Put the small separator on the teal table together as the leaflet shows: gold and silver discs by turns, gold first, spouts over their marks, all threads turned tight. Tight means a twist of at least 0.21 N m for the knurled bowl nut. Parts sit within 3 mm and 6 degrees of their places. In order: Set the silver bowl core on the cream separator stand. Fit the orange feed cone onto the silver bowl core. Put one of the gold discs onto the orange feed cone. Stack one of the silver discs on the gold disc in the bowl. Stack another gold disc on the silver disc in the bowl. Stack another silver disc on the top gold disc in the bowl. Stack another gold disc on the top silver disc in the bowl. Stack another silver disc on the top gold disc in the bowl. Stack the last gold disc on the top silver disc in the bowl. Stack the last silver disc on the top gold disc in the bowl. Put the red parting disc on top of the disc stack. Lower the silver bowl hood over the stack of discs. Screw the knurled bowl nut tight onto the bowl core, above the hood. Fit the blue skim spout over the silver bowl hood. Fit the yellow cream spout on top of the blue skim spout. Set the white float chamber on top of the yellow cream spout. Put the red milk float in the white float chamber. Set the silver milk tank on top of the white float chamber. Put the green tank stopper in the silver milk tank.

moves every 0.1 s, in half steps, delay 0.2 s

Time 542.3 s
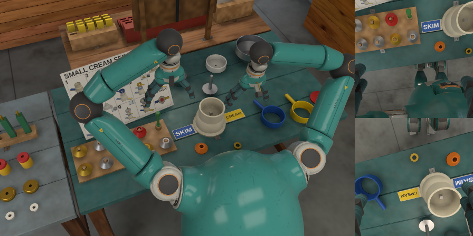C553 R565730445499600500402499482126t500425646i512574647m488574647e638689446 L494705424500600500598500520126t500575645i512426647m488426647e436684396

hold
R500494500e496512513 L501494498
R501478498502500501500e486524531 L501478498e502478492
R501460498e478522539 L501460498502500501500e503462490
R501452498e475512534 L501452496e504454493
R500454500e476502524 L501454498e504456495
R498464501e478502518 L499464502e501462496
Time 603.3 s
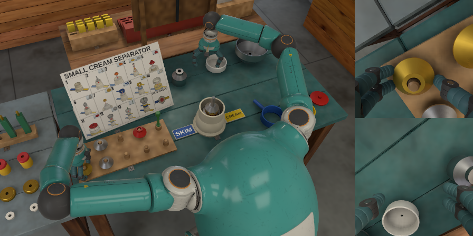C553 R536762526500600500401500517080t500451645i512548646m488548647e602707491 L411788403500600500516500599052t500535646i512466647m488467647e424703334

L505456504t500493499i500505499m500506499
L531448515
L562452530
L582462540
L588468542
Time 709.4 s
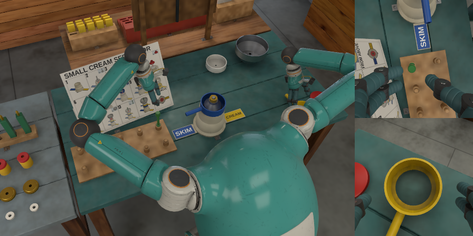C553 R639776482539587468436500423118t500431645i512567647m488567646e668702453 L480741455525597504518500402030t500524646i512477646m488477647e430710392

R522554484
R515532489
R506514495
R501504498
hold
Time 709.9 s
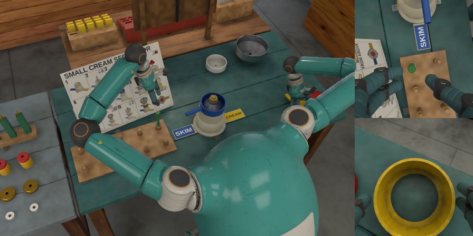C553 R643787479539586468436500423118t500431645i512567647m488567646e669703452 L481741455525597504518500402030t500524646i512477646m488477647e430710392

hold
Rt500510500i500492500m500491500
Rt500513500i500488500m500488500
Rt500512500i500488500m500488500
Ri500495500m500495500
Rt500496501i500499501m500498501
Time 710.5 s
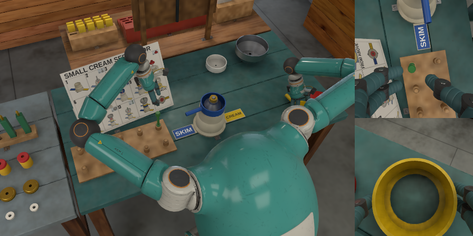C553 R643788479539587468437500423100t500441645i512558647m488558646e669703452 L480741455525597504518500402030t500524646i512477646m488477647e430710392

Rt500502502i500495501m500495501
Rt500509502i500491501m500491501
Rt500512502i500490501m500490501
R498486499500502500500t500514501i500488500m500487500
R494460498500508500500i500488500
R474442498500518500500t500514500
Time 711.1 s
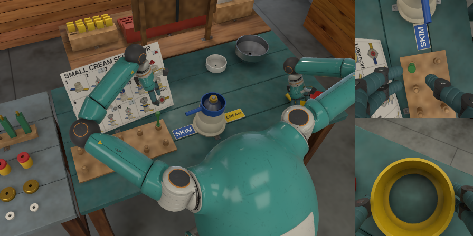C553 R643788479539587468437500423097t500440646i512555647m488555647e669703452 L480741455525597504518500402030t500524646i512477646m488477647e430710392

R446444496500528500500
R426450493500534500500t500515501
R420450491500538500500
R420450491500538500500
R421452490498538499500
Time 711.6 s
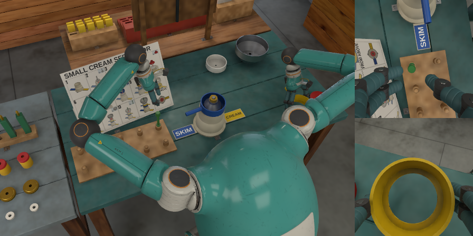C553 R633775478532587462423500436097t500440646i512554647m488554647e668703453 L480741455525597504518500402030t500524646i512477646m488477647e430710392

R421454490497538500500
R420452491499538502500t500514501i500490500m500490500
R420450491500536500500
R421452490500536500500
R421452490500538500500
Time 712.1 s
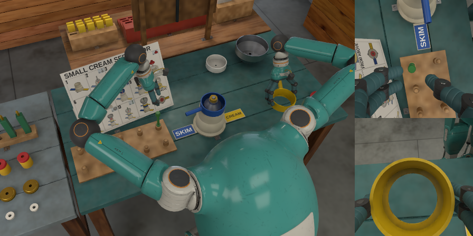C553 R610761475516587453405500468097t500440646i512554647m488554647e662701461 L480741455525597504518500402030t500524646i512477646m488477647e430710392

R421452490500538500500t500512502e473482520
R421452490499538502500i500490501e471478519
R418452490499538502500t500512501i500491501m500490501
R418458490500536500500m500491501
R417464489500536500500
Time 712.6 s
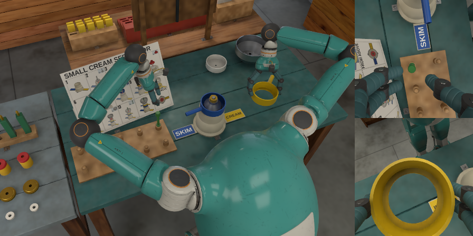C553 R588748472499587450400500502097t500440646i512554647m488554646e654696467 L480741455525597504518500402030t500524646i512477646m488477647e430710392

R413470487499538502500t500513501i500489500m500489500
R411476487499538502500
R409484489502538501500e460478518
R408492487502538501500e455476517
R406496486500536500500e453478518
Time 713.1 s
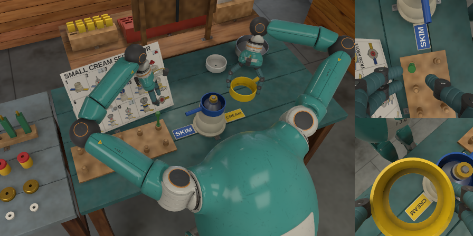C553 R566739469484587453406500533097t500440646i512554647m488554647e645692473 L480741455525597504518500402030t500524646i512477646m488477647e430710392

R408500487500536500500t500512501i500491501m500491501e447480518
R430500491500528503500t500511501e462486512
R466500495500514503500i500492501
hold
Rt500512501i500490500m500490500
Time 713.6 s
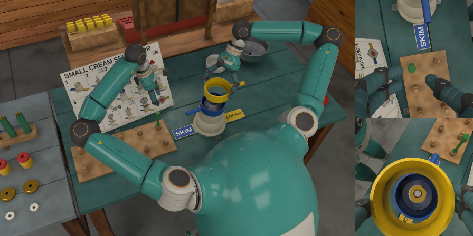C553 R540737466468587462423500564097t500440646i512554647m488554647e632686478 L480741455525597504518500402030t500524646i512477646m488477647e430710392

Rt500513501
Rm500489500
R500504500t500512501i500490501m500490501
R500524500501500498500i500491501
R500544500503500500500t500511501m500491501
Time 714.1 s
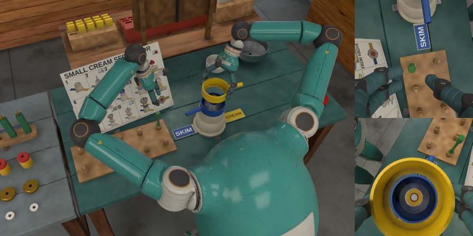C553 R539737466467587462424500565097t500440646i512554646m488554646e632686478 L480741455525597504518500402030t500524646i512477646m488477647e430710392

R500548500504500498500
R500540500t500512501m500490500
R500532500i500490500
R500524500t500513501
R500514500i500490501
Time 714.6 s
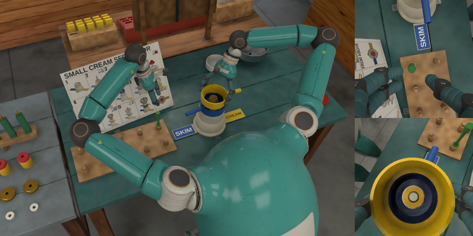C553 R539748466468588464424500565097t500440646i512554647m488554647e631688479 L480741455525597504518500402030t500524646i512477646m488477647e430710392

Rt500512501
Rt500511501i500491501m500491501
hold
Rt500508501i500493501m500493501
R500498500t500503500i500498500m500498500
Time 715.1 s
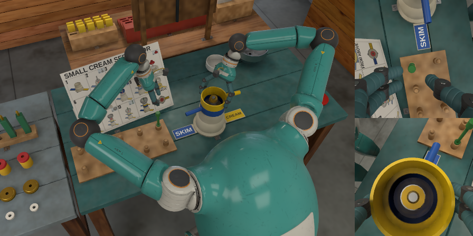C553 R539750466468588464424499565097t500440646i512554647m488554646e630690480 L480741455525597504518500402030t500524646i512477646m488477647e430710392

Rt500499500i500501500m500501500
R500496500t500498500i500502500m500502500
R500492500t500497500i500503500m500503500
R500474500t500496500i500504500m500504500e500486493
R501454506503500500500t500492500i500510500m500511500
R504450528505500496500t500495500i500509500
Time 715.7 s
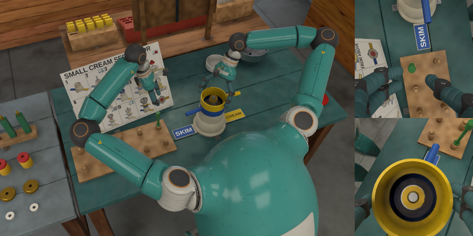C553 R539749466468588464424499565103t500437645i512557647m488557647e631689480 L480741455525597504518500402030t500524646i512477646m488477647e430710392

R507462552507500493500
R511484577509498491500
R512504593510498490500t500501500
R513518601511500488500e475502511
R513526598513500489500e472502512
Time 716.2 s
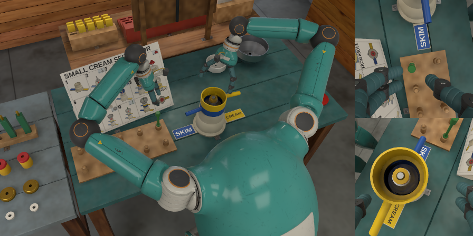C553 R540739477472591469424499565118t500431645i512566647m488567647e629686479 L480741455525597504518500402030t500524646i512477646m488477647e430710392

R514534597514500491500e472510514
R513540594511500491500e469512515
R512544593511500491500
R513546591513498489500
R513548588513498489500
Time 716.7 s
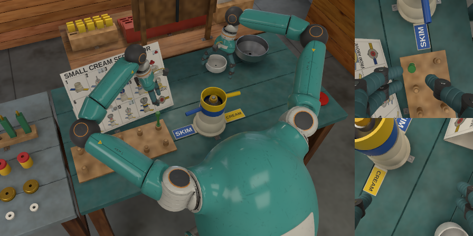C553 R544747504481596478424500565118t500432645i512566647m488567647e622688482 L480741455525597504518500402030t500524646i512477646m488477647e430710392

R511548587514500491500
R511548590514500491500
R511546590511500491500
R511548590511500491500e439532515
R511548590514500491500
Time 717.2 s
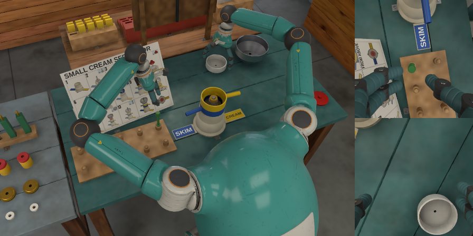C553 R549761531491599489423500564118t500432645i512566647m488567647e610695487 L480741455525597504518500402030t500524646i512477646m488477647e430710392

R509546586514500491500
R510546581511500491500
R506528554509498494500
R501512523
hold
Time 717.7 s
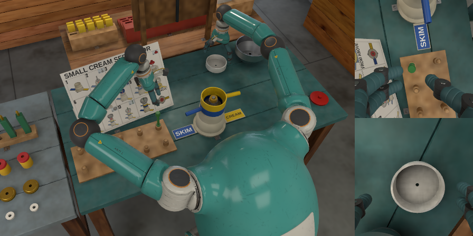C553 R552774554500600499423501564118t500432645i512566647m488567647e592708490 L480741455525597504518500402030t500524646i512477646m488477647e430709392

R500500500
hold
R500526500
R500560497
R500568497
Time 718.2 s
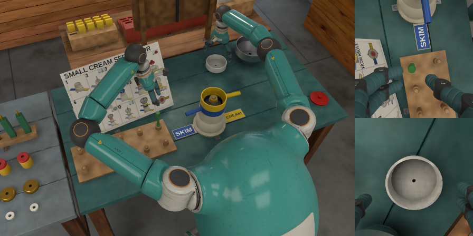C553 R552775556500600501422500563118t500432645i512566647m488567647e589711490 L480741455525597504518500402030t500524646i512477646m488477647e430709392

R500548500
R500524500
hold
hold
Rt500502500i500499500m500499500
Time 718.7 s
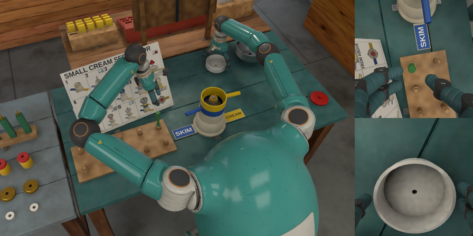C553 R552787555500600500422500563118t500432645i512566647m488567647e589717491 L480741455525597504518500402030t500524646i512477646m488477647e430709392

Rt500511500i500490500m500490500
Rt500512500i500488500m500488500
Rt500510500i500489500m500489500
Rt500503500i500496500m500496500
Rt500498501i500499500m500499500
Rt500504502i500495501m500495501
Rt500511502i500491501m500491501
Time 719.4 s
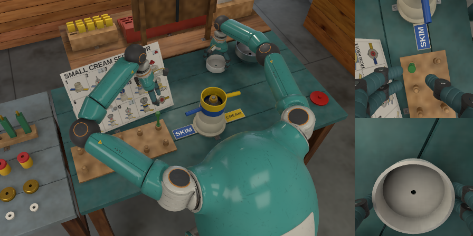C553 R552787555500600500422500563099t500441645i512557647m488557647e589717491 L480741455525597504518500402030t500524646i512477646m488477647e430709392

Rt500512502
R498478496t500515500i500488500m500488500
R497448490e516458499
R497430470e536434499
R494430444t500514501e556426494
R490428426e562426486
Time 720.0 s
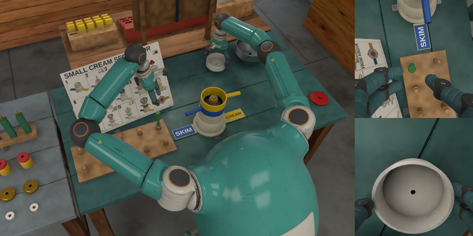C553 R552782554500600501422500563097t500441646i512555647m488555647e591713491 L480741455525597504518500402030t500524646i512477646m488477647e430710392

R488430417e553434484
R487426419e547440480
R490432419e538448478
R487424419e534452477
R488424417e528458478
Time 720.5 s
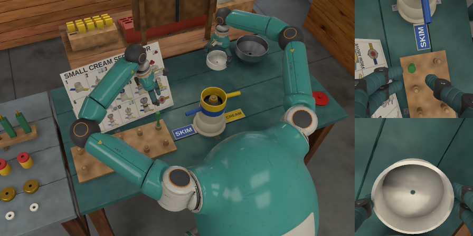C553 R549764537500600501422499563097t500441646i512555646m488555646e606694487 L480741455525597504518500402030t500524646i512477646m488477647e430710392

R488426417e522462479
R487428419498502499500e516462477
R486428418e509460477
R487430416
R486440411
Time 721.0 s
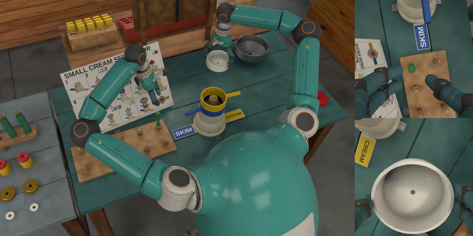C553 R546742512500600501423499564097t500441646i512555646m488555646e613682481 L480741455525597504518500402030t500524646i512477646m488477647e430710392

R485460402
R484484397
R483508394e497494498
R485528398e490498500
R486540401e482492497
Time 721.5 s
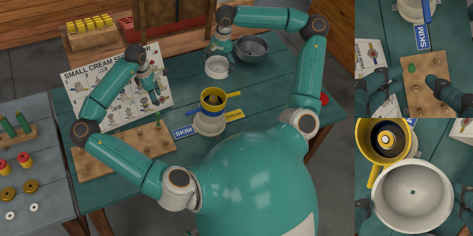C553 R542729487500600501423499564097t500441646i512555646m488555646e615674476 L480741455525597504518500402030t500524646i512477646m488477647e430710392

R489534423
R494514464
hold
hold
R500500500
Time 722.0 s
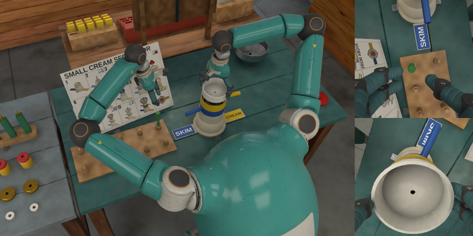C553 R538737465500600501423500564097t500441646i512555646m488555646e612672475 L480741455525597504518500402030t500524646i512477646m488477647e430710392

hold
R498506499
R497518500
R496524499
R497522500
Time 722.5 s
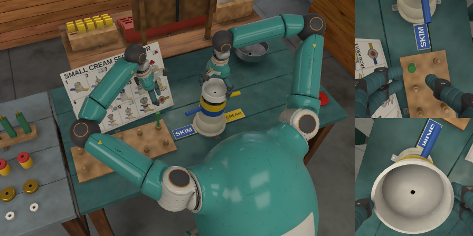C553 R538737465500600500423500564097t500441646i512555646m488555646e611673476 L480741455525597504518500402030t500524646i512477646m488477647e430710392

R500514500
R500506500
hold
hold
Rt500510501i500492501m500492501
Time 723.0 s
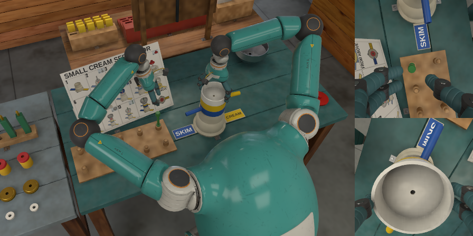C553 R538742465500600500423500564097t500441646i512555646m488555646e610674477 L480741455525597504518500402030t500524646i512477646m488477647e430710392

R500498500t500503500i500497500m500497500
R500496500t500499500i500501500m500501500
R500494500t500498500i500502500m500502500
R500488500t500497500i500503500m500503500
R500480500t500496500i500504500m500504500
R500464500i500506500m500506500
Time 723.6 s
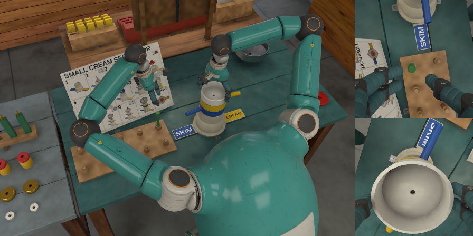C553 R538741465500600500423500564101t500438645i512557646m488557646e610674477 L480741455525597504518500402030t500524646i512477646m488477647e430710392

R500456500t500499500
R500470500
R500490500
hold
hold
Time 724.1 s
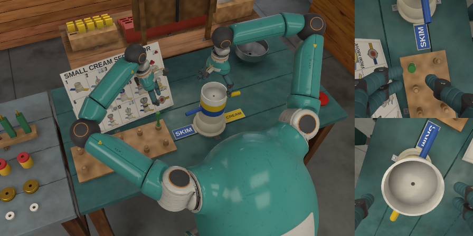C553 R538733465500600500423500564110t500435645i512563647m488563647e611672475 L480741455525597504518500402030t500524646i512477646m488477647e430710392

R541488512t500511500i500492500m500492500e541518505
R584474524t500515500i500488500m500488500e586534503
R602468530i500488500m500488500
R600470528t500506500i500488500m500488500
R597472526i500488500m500488500
R599478527t500503500i500488500m500488500
